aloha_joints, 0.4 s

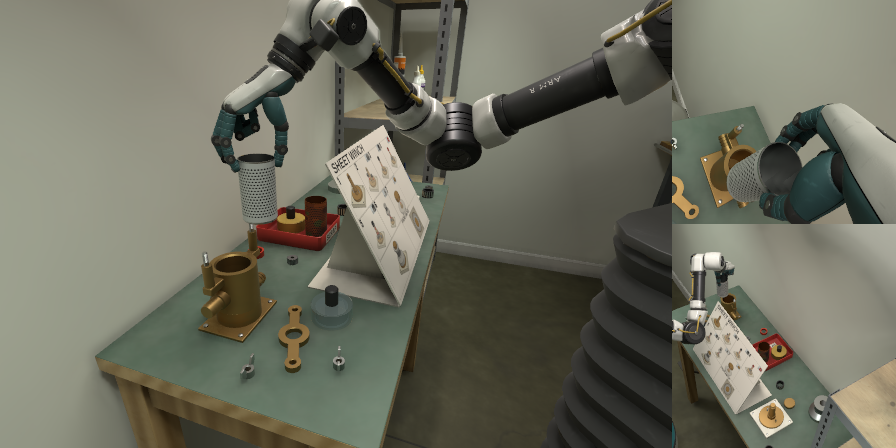R joints 29 51 105 47 -92 15, 499 -459 288, 0 0 -100, 100 -8 0, 48, tips 15 14 124, 24 78 125, 6 77 125, -10 42 56, -22 42 51. Torso joints 457. Base. Camera 607 100 434, -36 -83 -41, -92 40 1
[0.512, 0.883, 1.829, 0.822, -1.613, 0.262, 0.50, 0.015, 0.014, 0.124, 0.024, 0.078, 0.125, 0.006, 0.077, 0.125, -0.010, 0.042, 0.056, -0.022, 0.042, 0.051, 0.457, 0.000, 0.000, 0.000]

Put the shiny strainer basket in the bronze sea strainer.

[0.600, 0.637, 1.589, 0.484, -1.559, 0.210, 0.35, 0.016, 0.032, 0.122, 0.023, 0.068, 0.124, 0.006, 0.068, 0.123, -0.010, 0.042, 0.057, -0.021, 0.041, 0.052, 0.457, 0.000, 0.000, 0.000]
